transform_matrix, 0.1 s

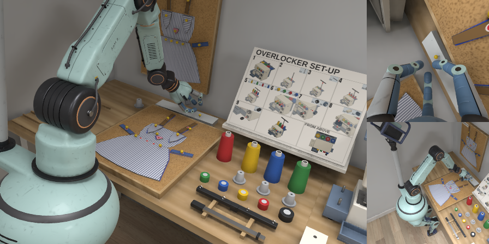R 594 -51 63, 64 -40 -65, -12 79 -60, 21, tips 0 -19 146, 16 10 146, -16 9 146. Base. Camera -525 -574 668, 78 40 -49, 50 -86 9
matrix: -0.755 -0.123 0.644 0.594 -0.467 0.790 -0.398 -0.051 -0.460 -0.601 -0.654 0.063; gripper: 0.021; thumb: 0.000 -0.019 0.146; index: 0.016 0.010 0.146; middle: -0.016 0.009 0.146
base: 0.000 0.000 0.000

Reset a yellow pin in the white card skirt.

matrix: -0.795 -0.034 0.605 0.596 -0.327 0.865 -0.381 -0.053 -0.510 -0.501 -0.699 0.062; gripper: 0.022; thumb: 0.000 -0.018 0.146; index: 0.017 0.010 0.147; middle: -0.017 0.009 0.146
